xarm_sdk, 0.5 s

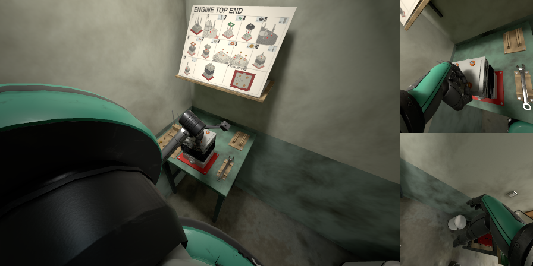R 378 -440 493, 0 0 -100, 100 0 0, 96, tips 15 -12 123, 21 106 124, 4 106 125, -13 107 122, -28 104 102. L 347 331 188, -1 0 -100, -74 -68 1, 2, tips 18 -34 106, 18 -58 107, 7 -44 69, -9 -40 61, -21 -39 55. Base. Head 43 45. Camera 64 55 641, 51 48 -71, 68 -73 -1
right.set_servo_cartesian([378.0, -440.2, 492.8, -180.0, 0.0, 90.0])
right.set_gripper_position(850)
right.move_thumb(14.9, -12.0, 123.1)
right.move_index(21.1, 105.6, 124.2)
right.move_middle(3.9, 106.3, 125.3)
right.move_ring(-12.6, 106.7, 121.6)
right.move_little(-28.2, 104.4, 102.2)
left.set_servo_cartesian([347.0, 330.6, 188.1, 179.7, 0.2, -47.4])
left.set_gripper_position(16)
left.move_thumb(17.6, -34.0, 105.7)
left.move_index(18.4, -57.7, 107.5)
left.move_middle(6.8, -43.7, 68.7)
left.move_ring(-9.5, -39.7, 60.8)
left.move_little(-20.7, -39.2, 54.9)
base.move(0.0, 0.0, 0.0)
head.move(43.0, 44.9)

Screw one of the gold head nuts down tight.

right.set_servo_cartesian([377.7, -439.8, 493.0, -180.0, 0.0, 90.0])
left.set_servo_cartesian([350.0, 330.5, 186.9, 179.8, 0.1, -106.6])
left.set_gripper_position(0)
left.move_thumb(18.0, -38.5, 103.6)
left.move_index(19.4, -50.7, 104.3)
left.move_middle(6.8, -43.8, 63.8)
left.move_ring(-9.4, -40.6, 57.1)
left.move_little(-21.1, -40.4, 51.6)
base.move(0.1, 0.0, 0.0)
